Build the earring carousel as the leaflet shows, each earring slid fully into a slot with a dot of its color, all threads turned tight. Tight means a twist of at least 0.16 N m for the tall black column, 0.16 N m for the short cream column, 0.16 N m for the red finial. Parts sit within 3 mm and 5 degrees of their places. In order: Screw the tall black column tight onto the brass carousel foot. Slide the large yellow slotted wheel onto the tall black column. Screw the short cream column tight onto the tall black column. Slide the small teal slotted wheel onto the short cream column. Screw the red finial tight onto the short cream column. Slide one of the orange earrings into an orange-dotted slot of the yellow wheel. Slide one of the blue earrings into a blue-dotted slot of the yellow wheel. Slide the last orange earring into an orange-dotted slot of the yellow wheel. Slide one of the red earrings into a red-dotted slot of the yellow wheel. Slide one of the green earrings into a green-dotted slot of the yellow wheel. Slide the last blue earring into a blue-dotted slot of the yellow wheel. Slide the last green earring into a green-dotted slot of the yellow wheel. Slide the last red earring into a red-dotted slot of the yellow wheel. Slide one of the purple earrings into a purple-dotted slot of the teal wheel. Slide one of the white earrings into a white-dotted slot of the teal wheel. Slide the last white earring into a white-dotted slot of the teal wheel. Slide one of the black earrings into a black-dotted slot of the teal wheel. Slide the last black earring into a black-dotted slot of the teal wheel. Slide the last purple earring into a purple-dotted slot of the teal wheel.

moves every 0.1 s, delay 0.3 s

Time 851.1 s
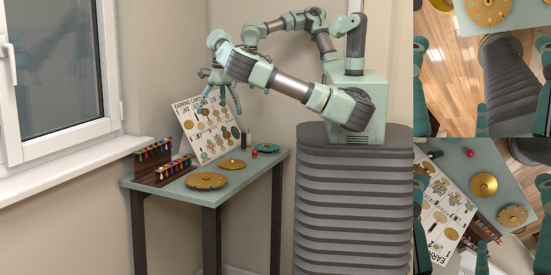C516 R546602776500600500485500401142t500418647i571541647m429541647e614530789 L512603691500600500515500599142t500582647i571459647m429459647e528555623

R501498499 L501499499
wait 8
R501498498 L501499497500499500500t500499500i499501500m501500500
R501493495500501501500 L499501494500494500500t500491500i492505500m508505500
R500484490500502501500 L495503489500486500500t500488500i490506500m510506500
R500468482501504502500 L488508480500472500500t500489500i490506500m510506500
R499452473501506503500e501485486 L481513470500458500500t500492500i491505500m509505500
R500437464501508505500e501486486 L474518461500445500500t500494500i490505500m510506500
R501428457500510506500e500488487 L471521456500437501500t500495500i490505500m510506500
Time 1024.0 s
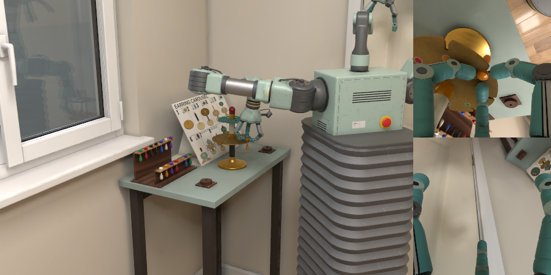C516 R662531745490591541416470545142t500418647i571541647m429541647e730511718 L541653756485598510582518446025t500522632i517490632m483490632e495581708

L504492497
L506488490499503500500
L507488478497507499500
L500491463494511497500
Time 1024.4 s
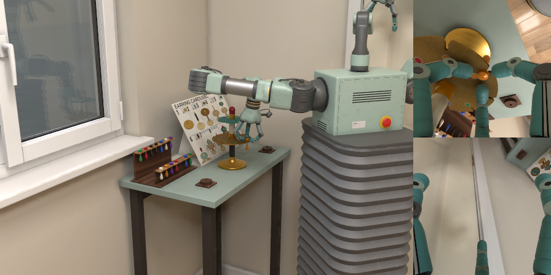C516 R662531745490591541416470545142t500418647i571541647m429541647e730511718 L541653756485598510582518446028t500522633i519489632m481489632e495581708

L486496449492515494500
L467500443493511492500
L449503445496502492500
L435504457499487493500
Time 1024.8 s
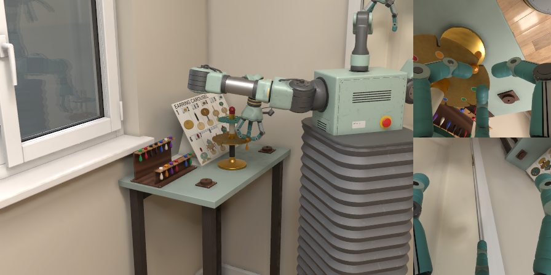C516 R663531745490591541416470545142t500418647i571541647m429541647e730511718 L542650749487599507578515439028t500522633i519489632m481489632e493580701

L424504472502472494500
L418503490502460495500
L415504505501452495500
L416506518499446496500
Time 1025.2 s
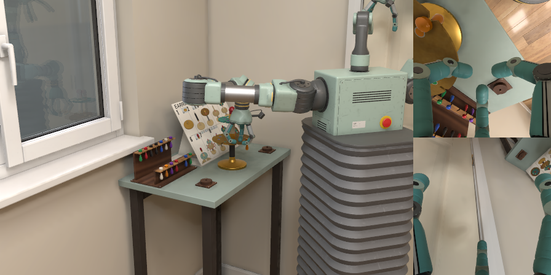C516 R662531744490591541416470545142t500418647i571541647m429541647e730511718 L526651733496600503579505438028t500522633i519489632m481489632e491589669

L418510529498442497500
L424517534497442499500
L434525535497446500500e495488549
L450530529497456501500e497490546
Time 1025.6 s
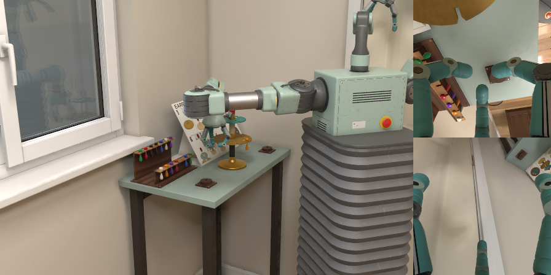C516 R662531745490591541416470545142t500418647i571541647m429541647e730511718 L500653734501600503599500485028t500522633i519489632m481489632e492591664

L468532520499471502500
L484528512500484502500
L494522505
L499513502
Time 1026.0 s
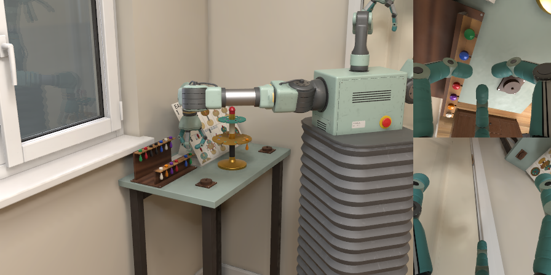C516 R662531745490591541416470545142t500418647i571541647m429541647e730511718 L479661744502600500591499540028t500522633i519489632m481489632e490588677

L501506500
hold
hold
L502499500t500495500i497502500m503502500
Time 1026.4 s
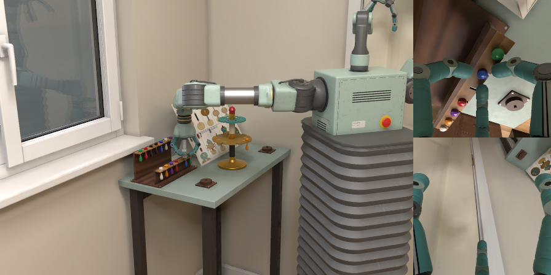C516 R662531745490591541416470545142t500418647i571541647m429541647e730511718 L476668746500600500587500549028t500522633i519489632m481489632e490589680

Lm504502500
L502499500t500495500i496502500
Lt500496500i496502500m504502500
Li496502500m504502500
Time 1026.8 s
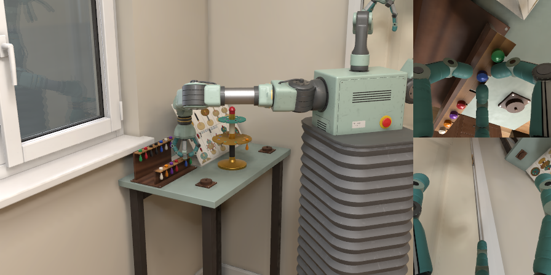C516 R662531745490591541416470545142t500418647i571541647m429541647e730511718 L476669746500600500587500549023t500519632i517490632m483490632e490589680

Lt500497501i496503501
Lt500497501i496503501m504502501
Lt500496500i496503500
Lt500500499i499501499m501501499
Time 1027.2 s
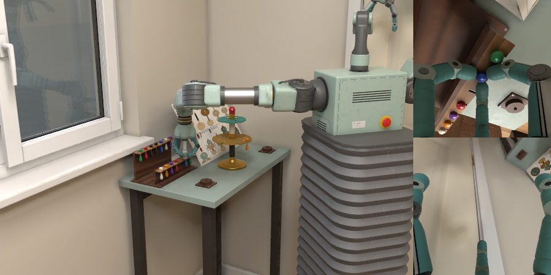C516 R662531745490591541416470545142t500418647i571541647m429541647e730511718 L476669747500600500587500549014t500515632i513492632m487492632e490589680

Lt500498497i496503496m504503496
L501496499t500495496i493504494m507504494
L502492499t500494496i492505494m508504494
L506491497i492504495
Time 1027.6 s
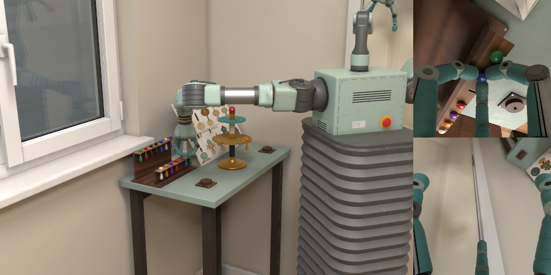C516 R662531745490591541416470545142t500418647i571541647m429541647e730511718 L476668747500600500587500549012t500514632i512493632m488493632e490589680

L513492494
L521493491499499500500
L527490494499499499500
L530481506498499497500
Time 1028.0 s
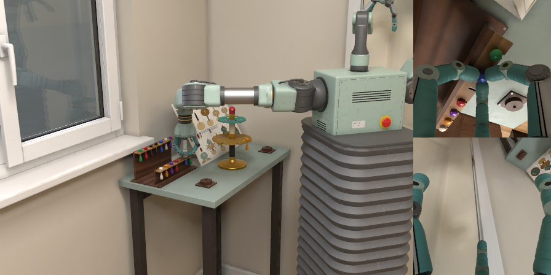C516 R662531745490591541416470545142t500418647i571541647m429541647e730511718 L477667746500600500587500549010t500513631i511493631m488493631e490589679

L530472522498499495500
L527465540497499493500
L526463553496499493500
L528468561495500492500
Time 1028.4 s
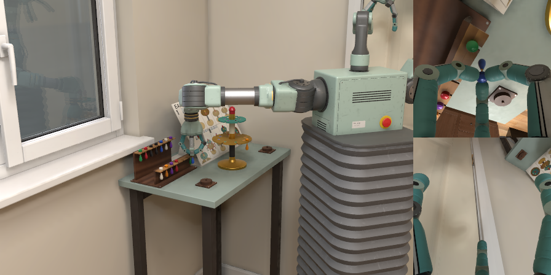C516 R662531744490591541416470545142t500418647i571541647m429541647e730511718 L486663747502600499587499550010t500513631i511493631m488493631e490588679

L531476564495502493500e514482573
L533488559496503494500e517488570
L533496551497504495500e518494560
L529501534498503496500e514499542
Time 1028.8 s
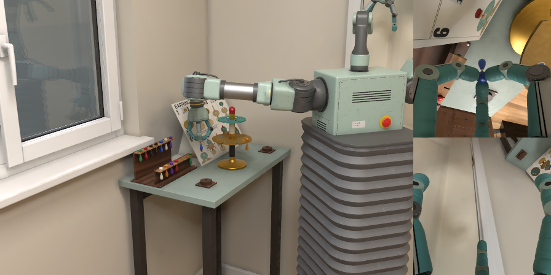C516 R662531745490591541416470545142t500418647i571541647m429541647e730511718 L494653764511599494586494550010t500513631i511493631m488493631e492583698

L524502519
L515500507500501499500
hold
hold
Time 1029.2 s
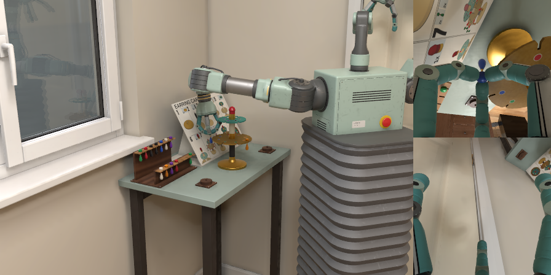C516 R662531745490591541416470545142t500418647i571541647m429541647e730510718 L504652778515598490588491547010t500513631i511493631m488493631e497581714

hold
hold
L505499497
L508499495
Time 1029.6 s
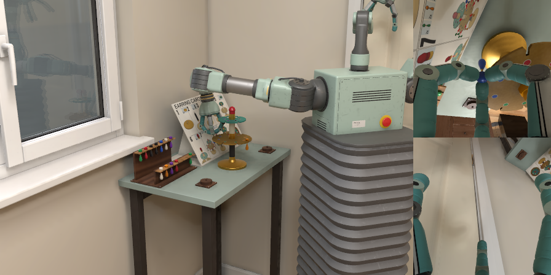C516 R662531744490591541416470545142t500418647i571541647m429541647e730510718 L506652778515598490588491547010t500513631i511493631m488493631e497581715

L512500492
L513500491
L512500492
L510500494
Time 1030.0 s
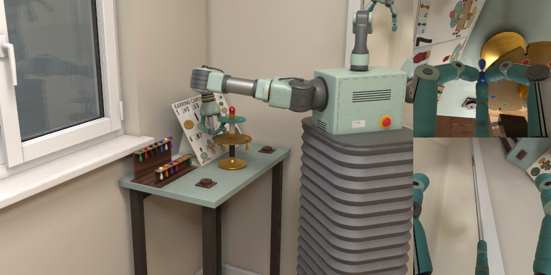C516 R662531745490591541416470545142t500418647i571541647m429541647e731510718 L507653777515598490588491547010t500513631i511493631m488493631e497581714

hold
hold
hold
hold
